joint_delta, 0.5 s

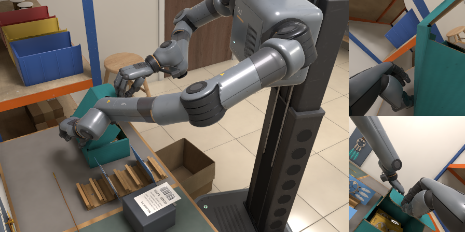R joints 29 51 -64 127 -17 -61 78, 519 -33 1008, 46 14 -88, 84 24 48, 0, tips 16 40 124, 24 51 124, 6 49 125, -13 47 121. L joints 68 37 -86 70 104 -16 -24, 693 17 883, 15 -21 -96, -56 79 -26, 36, tips 20 -20 123, 26 -73 125, 6 -73 124, -13 -40 66. Torso joints 724. Base. Camera 568 981 1677, -18 -78 -60, -98 20 3

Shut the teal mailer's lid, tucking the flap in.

R446493493455383564554500t502508498i500498499m500499499r500502500 L495496499497500506498503t500503501i500500500m500500500r500500500 B500500500
